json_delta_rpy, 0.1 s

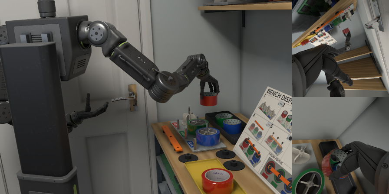R 431 -562 181, 0 1 -100, 87 -49 0, 79, tips 12 -5 104, 18 85 105, 3 86 105, -11 83 102, -23 79 90. L 252 -72 204, 28 -39 88, -1 91 41, 81, tips 13 10 103, 18 -89 104, 3 -90 105, -11 -90 102, -24 -88 86. Base. Camera -1088 -735 607, 92 29 -27, 28 -96 -7

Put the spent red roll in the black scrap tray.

{"right": {"position": {"x": -11.4, "y": -19.8, "z": -3.8}, "rotation": {"roll": 0.1, "pitch": 0.0, "yaw": -2.6}, "grip": 0.80}}
